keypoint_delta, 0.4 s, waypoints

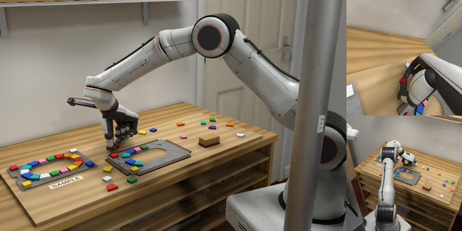R -211 541 1191, 0 100 0, 29 0 96, 6, tips 25 47 154, 25 87 155, 9 61 92, -14 58 82, -30 58 74. Base. Camera 550, 0 33 94, 100 1 0

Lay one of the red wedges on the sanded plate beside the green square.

R503486499501500505498501494t501505498i501494498m500502498r499502498l500501498 B500500500
